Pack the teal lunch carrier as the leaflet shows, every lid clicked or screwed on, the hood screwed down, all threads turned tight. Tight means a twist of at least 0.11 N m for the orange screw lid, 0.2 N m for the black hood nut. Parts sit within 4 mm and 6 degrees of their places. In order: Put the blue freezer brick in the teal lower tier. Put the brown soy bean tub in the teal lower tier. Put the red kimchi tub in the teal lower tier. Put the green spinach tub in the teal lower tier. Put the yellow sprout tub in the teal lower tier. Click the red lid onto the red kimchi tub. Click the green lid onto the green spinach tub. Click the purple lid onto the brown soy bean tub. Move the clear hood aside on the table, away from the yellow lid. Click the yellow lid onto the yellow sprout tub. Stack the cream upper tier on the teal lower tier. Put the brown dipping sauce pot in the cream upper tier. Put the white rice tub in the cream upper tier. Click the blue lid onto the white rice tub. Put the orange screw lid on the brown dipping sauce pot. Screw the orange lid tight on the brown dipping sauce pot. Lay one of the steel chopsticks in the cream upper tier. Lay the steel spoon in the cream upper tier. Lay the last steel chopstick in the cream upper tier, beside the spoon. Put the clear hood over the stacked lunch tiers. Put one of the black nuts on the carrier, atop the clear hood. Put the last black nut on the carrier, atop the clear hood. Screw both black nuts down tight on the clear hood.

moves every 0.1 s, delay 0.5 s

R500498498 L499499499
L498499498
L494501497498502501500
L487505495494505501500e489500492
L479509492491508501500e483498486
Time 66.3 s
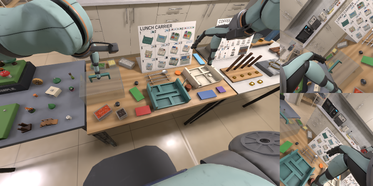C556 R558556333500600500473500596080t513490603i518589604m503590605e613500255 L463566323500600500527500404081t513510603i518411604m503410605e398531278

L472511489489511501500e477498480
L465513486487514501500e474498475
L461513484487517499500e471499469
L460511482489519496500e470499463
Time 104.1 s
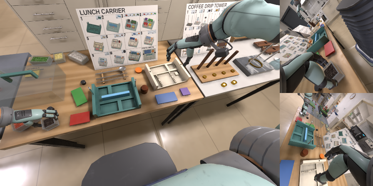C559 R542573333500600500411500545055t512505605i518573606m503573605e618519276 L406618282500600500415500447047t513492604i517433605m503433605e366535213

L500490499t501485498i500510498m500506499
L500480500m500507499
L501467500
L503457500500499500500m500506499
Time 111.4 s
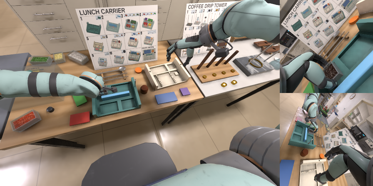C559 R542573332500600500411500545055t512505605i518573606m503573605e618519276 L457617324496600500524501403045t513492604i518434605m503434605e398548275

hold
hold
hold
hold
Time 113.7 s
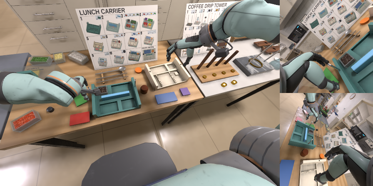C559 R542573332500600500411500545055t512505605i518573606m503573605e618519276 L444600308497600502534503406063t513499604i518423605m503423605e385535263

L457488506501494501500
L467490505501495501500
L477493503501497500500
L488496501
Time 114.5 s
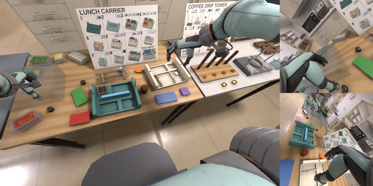C559 R542573333500600500411500545055t512505605i518573606m503573605e618519276 L405589304496600504554506416063t513499604i518423605m503423605e369526230

hold
L501498499
hold
hold
hold
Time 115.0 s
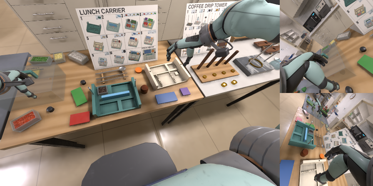C559 R542573333500600500411500545055t512505605i518573606m503573605e618519276 L402588305496600505555506416063t513499604i518423605m503423605e369526228

B496500500
L500499499 B484502500
B471503500
B467503500
B474502501
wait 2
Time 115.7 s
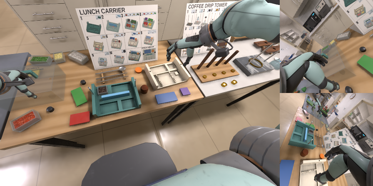C559 R542573332500600500411500545055t512505605i518573606m503573605e618519275 L402588304496600505555506416063t513499604i518423605m503423605e369525227

hold
hold
hold
hold
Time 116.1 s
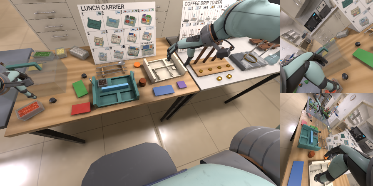C559 R542572333500600501411499545055t512505605i518573606m503573605e618520278 L402587305495600506555508417063t513499604i518423605m503423605e369526230

hold
hold
hold
hold
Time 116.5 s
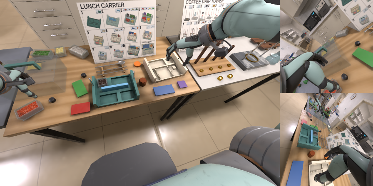C560 R542574332500600499411501545055t512505605i518573606m503573605e618519275 L402589304496600504555506416063t513499604i518423605m503423605e370525226

L493502495501499500500
L485507492501497500500
L475514490501495500500
L467519488501494500500
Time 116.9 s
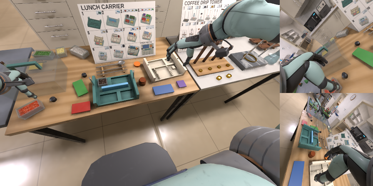C559 R542573333500600500411500545055t512505605i518573606m503573605e618519277 L402588305496600505555507417063t513499604i518423605m503423605e369526228

L463521487501494501500
L465520487501494501500
L473515489501495500500
L482510492501497500500
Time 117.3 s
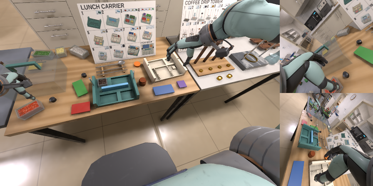C559 R542573332500600500411500545055t512505605i518573606m503573605e618519276 L398590304496600505556507418063t513499604i518423605m503423605e368526225

L490504496500498501500
hold
hold
L501499499
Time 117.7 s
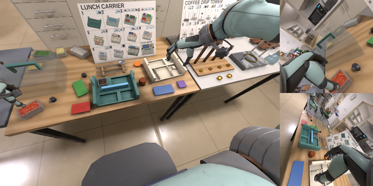C559 R542573333500600500411500545055t512505605i518573606m503573605e618519276 L383600299494600506564508423063t513499604i518423605m503423605e367528217

hold
hold
hold
L500508499
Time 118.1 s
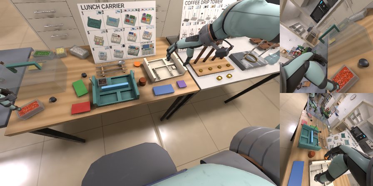C559 R542573333500600500411500545055t512505605i518573606m503573605e618519276 L378603297494600506566509425063t513499604i518423605m503423605e367529215

L500518499501500499500
L500522500
L500523499t500496500i500504500m500503500
L500522499t500494500i500506500m500505500
L500518499i500506500
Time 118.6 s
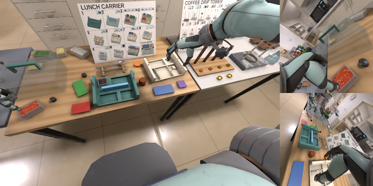C559 R542573333500600500411500545055t512505605i518573606m503573605e618519276 L378603297494600506566509425063t513499604i518423605m503423605e367529215

L501509499t500495500i500506500m500505500
Lt499500500i500506500m500505500
Li500505500m500505500
Lt500501500i500499500m500505500
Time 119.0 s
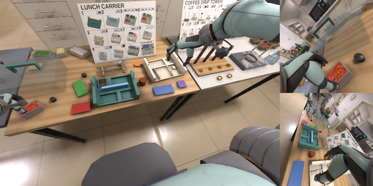C559 R542573333500600500411500545055t512505605i518573606m503573605e618519276 L378614297495600507566509425059t513497604i518425605m503424605e367533218

L500499499i500499500m500505500
Lt500496500i500502500m500501499
Lt500490500i500506500m500502499
Lt501485499i500509499m500503499
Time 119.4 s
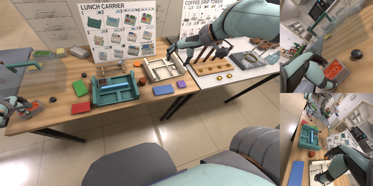C559 R542573333500600500411500545055t512505605i518573606m503573605e618519276 L378618297495600507566509425050t513494604i518432605m503431606e366535220

L500497499t501485499i500509499m500505499
Re499500502 L500490500t501485499i500510499m500506499e501493501
L502480500
L508470500500501500500
L517466502500502500500
L532474506500505500500
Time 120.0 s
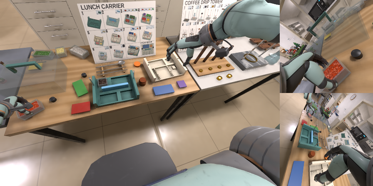C559 R542573333500600500411500545055t512505605i518573606m503573605e618519276 L378618297495600507566509425048t513493604i518433605m503433605e366535220

L544486508500507500500
L550492509500508500500
L551492510500508500500
L551492509500508500500e509504540
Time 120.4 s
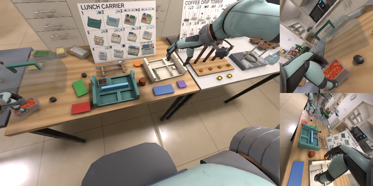C559 R542573333500600500411500545055t512505605i518573606m503573605e618519276 L380608297495600507565509425047t513493604i518434605m503433605e367531218

L551492509500509500500
L551492509500509500500
L551492509500508500500
L551492509500508500500
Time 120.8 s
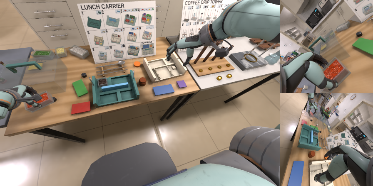C559 R542573333500600500411500545055t512505605i518573606m503573605e618519276 L400603301495600508557509418047t513493604i518434605m503433605e368531226

L550492509500508500500
L550492509500508500500e531498541
L551492509500508499500
L551495508500508499500
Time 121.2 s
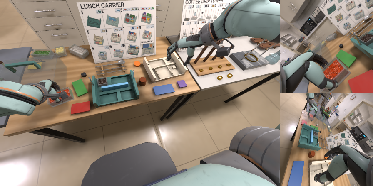C559 R542573332500600500411500545055t512505605i518573606m503573605e618519276 L422599305496600508546509412047t513493604i518434605m503433605e372533243

L548502508500508500500
L537515506500507500500
L524526504500504499500
L511527501501502499500
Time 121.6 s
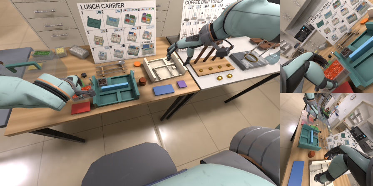C559 R542573332500600500411500545055t512505605i518573606m503573605e618519276 L445597310496600508535509407047t513493604i518434605m503433605e384534262

L502521499
L499511498
hold
hold
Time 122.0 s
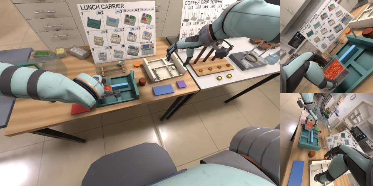C559 R542573333500600500411500545055t512505605i518573606m503573605e618519276 L463602313497600508525508404047t513493604i518434605m503433605e398537276

hold
hold
hold
hold
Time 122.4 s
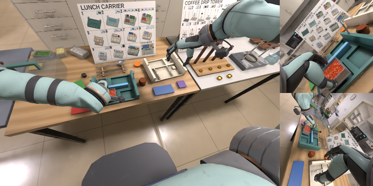C559 R542573332500600500411500545055t512505605i518573606m503573605e618519276 L466610313497600509524509403047t513493604i518434605m503433605e402544278

hold
L499498498
hold
L499498499t500485499
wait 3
L500500499
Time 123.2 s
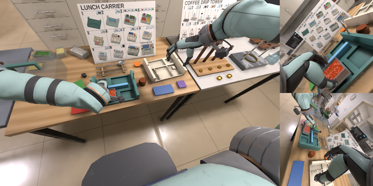C559 R542573332500600500411500545055t512505605i518573606m503573605e618519276 L465610313498600509524509403047t513493604i518434605m503433605e401545278

L500503500499500499500
L500504500
L499504500
L499504499
L500504499
L500503499
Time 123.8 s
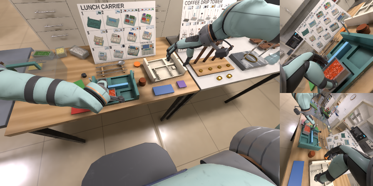C559 R542573332500600500411500545055t512505605i518573606m503573605e618519276 L465610313498600509524509403047t512493604i518434605m503433605e401545278

L499503499
L499504498
L499504498
L500504499
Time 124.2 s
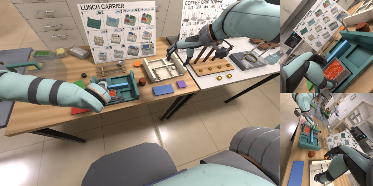C559 R542573332500600500411500545055t512505605i518573606m503573605e618519276 L465612314498600508524508403047t512493604i518434605m503433605e401547278

L500504499
L500504499
L500502499
L499498499
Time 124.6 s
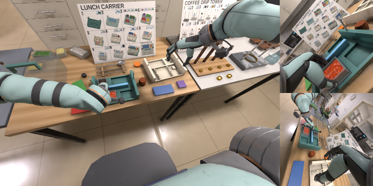C559 R542573332500600500411500545055t512505605i518573606m503573605e618519276 L466615314498600508524508403047t512493604i518434605m503433605e402549278

hold
L500499499
hold
hold
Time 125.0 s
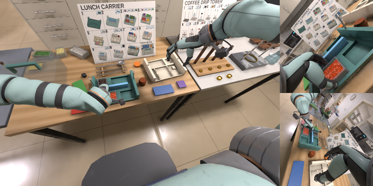C559 R542573333500600500411500545055t512505605i518573606m503573605e618519276 L466617314498600508524508403047t512493604i518434605m503433605e402550278

hold
Lt501485499i499509499m501504500
L500499498t501493500i500504500m500502500
L500499497t500501500i501500500m499500500
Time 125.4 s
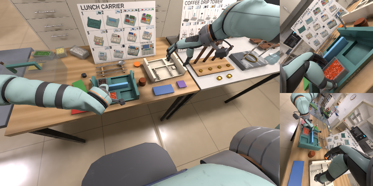C559 R542573333500600500411500545055t512505605i518573606m503573605e618519276 L466617314498600508524508403047t512493604i518434605m503433605e402550278

L500499497i500499500m500499500
L500499497t500502500i500499500m500499500
L500499497t500502500i500498500m500498500
Lt500504500i500498500m500497500
Lt500502500i500498500
Lt500500499i500498500m500498500
Lt500499500i500499500
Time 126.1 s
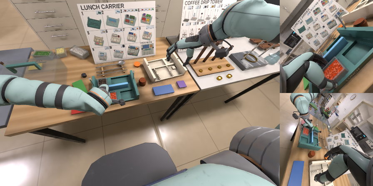C559 R542573332500600500411500545055t512505605i518573606m503573605e618519276 L466617313498600508524508403050t512495604i518432606m503432606e402550278

hold
L499497499
L499489499m500500499
L500479499t500502500i500496500m500496500
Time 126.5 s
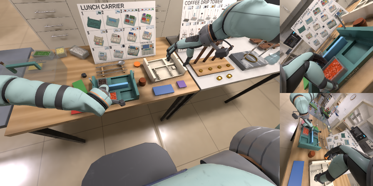C559 R542573332500600500411500545055t512505605i518573606m503573605e618519276 L466617313498600508524508403056t512497604i518429606m503429606e402551278

L499466499500499500500i500495500m500495500
L496456499
L486454500
L473457502499500500500
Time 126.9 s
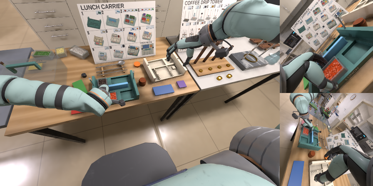C559 R542573332500600500411500545055t512505605i518573606m503573605e618519276 L466617313498600508524508403056t512497604i518428606m503428606e402550278

L460470505
L451483506499499500500
L447491506499498500500
L446495507
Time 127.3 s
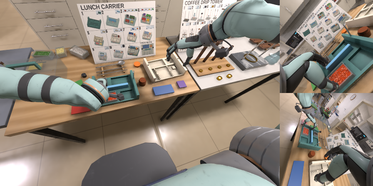C559 R542573332500600500411500545055t512505605i518573606m503573605e618519276 L465603313498600508525508403062t512498604i518424606m503423605e400541277

L449496506499499500500
L453496506
L464497504499499500500t501500500
L475497502
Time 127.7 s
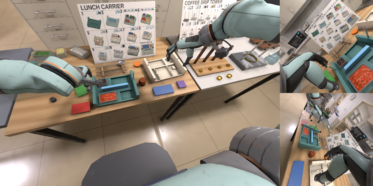C559 R542573333500600500411500545055t512505605i518573606m503573605e618519276 L449590315499600506525507404063t512498604i518423606m503423605e386533265

L487498501
hold
hold
hold
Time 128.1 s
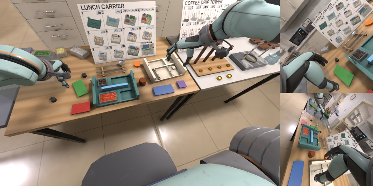C559 R542573333500600500411500545055t512505605i518573606m503573605e618519276 L427589319499600505527505404063t512498604i518423606m503423605e375532248

hold
hold
L500499499
hold
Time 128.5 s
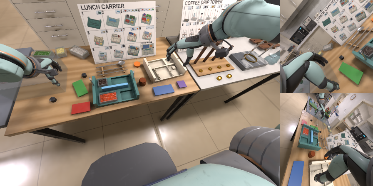C559 R542573333500600500411500545055t512505605i518573606m503573605e618519276 L420588320499600504527504404063t513498604i518423606m503423605e373532244

hold
B501501499
B504507493
L500499500 B512517481
B520528468
B527538458
B532544451
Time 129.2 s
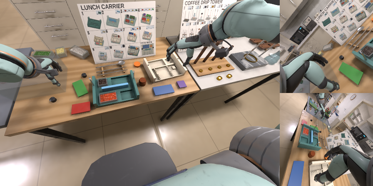C559 R542573333500600500411500545055t512505605i518573606m503573605e618519276 L420589320499600504528504404063t513498604i518423606m503423605e373532244

B534546448
B533545449
B529540454
B524533463
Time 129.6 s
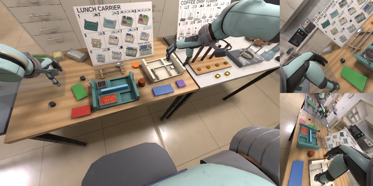C559 R541573333500600500411500545055t512505605i518573606m503573605e616519278 L419588321498600505527505404063t513498604i518423606m503423605e371533246

B516523475
B507511488
hold
hold
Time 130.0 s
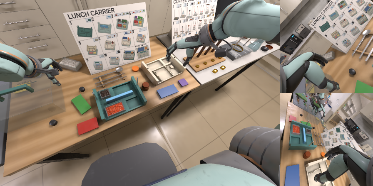C559 R542573333500600500411500545055t512505605i518573606m503573605e619519276 L420589320499600504528504404063t513498604i518423606m503423605e374532245

hold
hold
hold
hold
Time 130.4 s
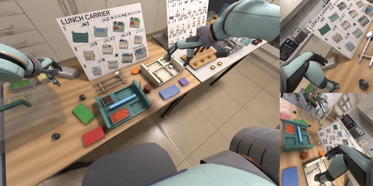C559 R543573332501600500411501545055t512505605i518573606m503573605e621519275 L421589320499600504528504404063t513498604i518423606m503423605e375532244

hold
hold
hold
L491500501
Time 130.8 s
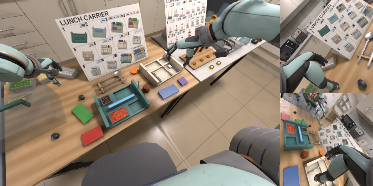C559 R542573333500600500411500545055t512505605i518573606m503573605e618519277 L420588320499600504528505404063t513498604i518423606m503423605e373532245

L481501502
L469502503
L460503505499499500500
L454504506
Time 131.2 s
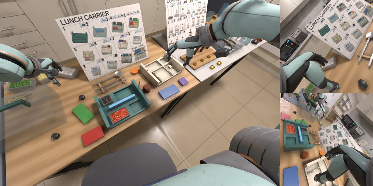C559 R542573333500600500411500545055t512505605i518573606m503573605e618519276 L420588320499600504528505404063t513498604i518423606m503423605e373532245

L451504507499499500500
L449504507
L449505507500499500500
L450505506500499500500
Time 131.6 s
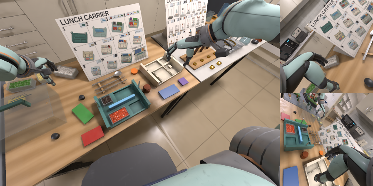C559 R542573333500600500411500545055t512505605i518573606m503573605e618519276 L412589321499600504528504404063t513498604i518423606m503423605e371533240

L450504506500499500500
L450504507500499500500
L450505507499499500500
L455508507e503508513
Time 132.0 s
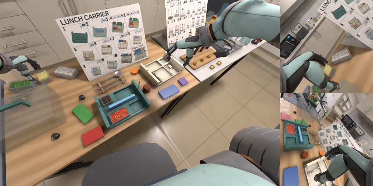C559 R542573333500600500411500545055t512505605i518573606m503573605e618519276 L391592325499600502529502404063t513498604i518423606m503423605e369534234

L462511505
L476514503500499501500
L491515501
L498509499
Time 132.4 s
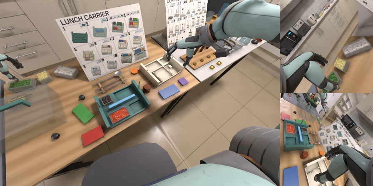C559 R542573333500600500411500545055t512505605i518573606m503573605e618519276 L368595329500600501530501405063t513498604i518423606m503423605e369536233

L501502499
hold
hold
hold
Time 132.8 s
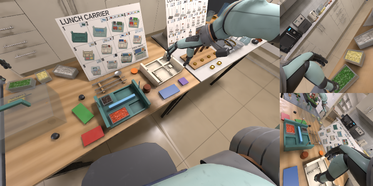C559 R542573332500600500411500545055t512505605i518573606m503573605e619519276 L352600331501600500531500405063t513498604i518423606m503423605e370540238

hold
L501508498
L501517496
L500522496
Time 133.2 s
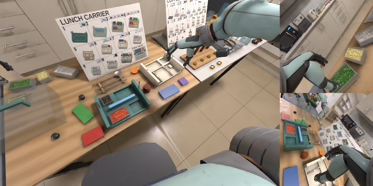C559 R542573332500600500411500545055t512505605i518573606m503573605e618519276 L351603332500600500531500405063t513498604i518423606m503423605e370541238

L500523497t500497500i500502500m500503500
L501521498t500495500i500504500m500505500
L501518499t500495500m500505500
L501509499t500495500i500504500m500505500
L501502499t500495500i500504500m500505500
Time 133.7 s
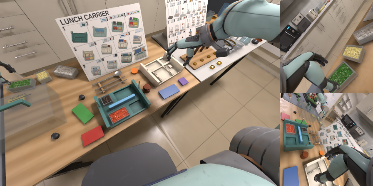C559 R542573332500600500411500545055t512505605i518573606m503573605e618519276 L351607331500600500531500405063t513498604i518423606m503423605e370543238

Lt499500500i500504500m500505500
Li500504500m500501500
Lt500499500i499500500
L500498499t501492500i500502500m500501500
